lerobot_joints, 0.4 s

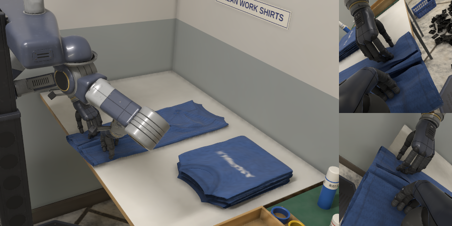R joints 70 77 -138 127 64 -27 -25, 229 -109 818, 0 2 -100, 8 100 2, 38, tips 15 20 124, 21 74 125, 4 74 125, -13 74 122, -28 76 110. L joints 6 -37 -15 132 26 -80 -68, 207 56 818, 1 -2 -100, -33 95 -2, 37, tips 15 -21 124, 21 -73 125, 4 -73 126, -13 -73 122, -27 -75 109. Torso joints 578. Base. Camera -302 -1289 1692, 49 73 -47, 85 -53 7
{"right_j1.pos": 70.3, "right_j2.pos": 77.1, "right_j3.pos": -138.4, "right_j4.pos": 126.6, "right_j5.pos": 63.7, "right_j6.pos": -26.6, "right_j7.pos": -25.2, "right_grip.pos": 40, "right_thumb_x.pos": 15.3, "right_thumb_y.pos": 20.4, "right_thumb_z.pos": 123.5, "right_index_x.pos": 20.9, "right_index_y.pos": 73.6, "right_index_z.pos": 125.2, "right_middle_x.pos": 4.3, "right_middle_y.pos": 73.6, "right_middle_z.pos": 125.4, "right_ring_x.pos": -12.7, "right_ring_y.pos": 73.8, "right_ring_z.pos": 121.7, "right_little_x.pos": -28.0, "right_little_y.pos": 76.4, "right_little_z.pos": 109.5, "left_j1.pos": 6.4, "left_j2.pos": -36.9, "left_j3.pos": -14.8, "left_j4.pos": 132.2, "left_j5.pos": 26.3, "left_j6.pos": -80.4, "left_j7.pos": -67.7, "left_grip.pos": 39, "left_thumb_x.pos": 15.2, "left_thumb_y.pos": -20.8, "left_thumb_z.pos": 124.0, "left_index_x.pos": 21.3, "left_index_y.pos": -73.3, "left_index_z.pos": 125.4, "left_middle_x.pos": 3.6, "left_middle_y.pos": -72.7, "left_middle_z.pos": 125.6, "left_ring_x.pos": -12.5, "left_ring_y.pos": -73.1, "left_ring_z.pos": 121.8, "left_little_x.pos": -27.2, "left_little_y.pos": -75.2, "left_little_z.pos": 109.3, "t1.pos": 577.9, "forward.pos": 0.0, "left.pos": 0.0, "turn_left.pos": 0.0}

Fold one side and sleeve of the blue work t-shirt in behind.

{"right_j1.pos": 70.4, "right_j2.pos": 77.2, "right_j3.pos": -138.6, "right_j4.pos": 126.6, "right_j5.pos": 63.6, "right_j6.pos": -26.7, "right_j7.pos": -25.2, "right_grip.pos": 40, "right_thumb_x.pos": 15.3, "right_thumb_y.pos": 21.3, "right_thumb_z.pos": 124.6, "right_index_x.pos": 20.9, "right_index_y.pos": 73.9, "right_index_z.pos": 125.3, "right_middle_x.pos": 4.5, "right_middle_y.pos": 74.2, "right_middle_z.pos": 125.9, "right_ring_x.pos": -12.7, "right_ring_y.pos": 73.9, "right_ring_z.pos": 121.7, "right_little_x.pos": -28.0, "right_little_y.pos": 76.6, "right_little_z.pos": 109.5, "left_j1.pos": 6.1, "left_j2.pos": -33.7, "left_j3.pos": -10.3, "left_j4.pos": 131.4, "left_j5.pos": 30.5, "left_j6.pos": -86.1, "left_j7.pos": -71.6, "left_grip.pos": 38, "left_thumb_x.pos": 15.3, "left_thumb_y.pos": -20.8, "left_thumb_z.pos": 124.0, "left_index_x.pos": 21.3, "left_index_y.pos": -72.1, "left_index_z.pos": 125.4, "left_middle_x.pos": 4.6, "left_middle_y.pos": -72.7, "left_middle_z.pos": 125.6, "left_ring_x.pos": -12.1, "left_ring_y.pos": -73.6, "left_ring_z.pos": 121.5, "left_little_x.pos": -27.1, "left_little_y.pos": -75.3, "left_little_z.pos": 109.3, "t1.pos": 577.6, "forward.pos": 0.2, "left.pos": 0.0, "turn_left.pos": 0.0}
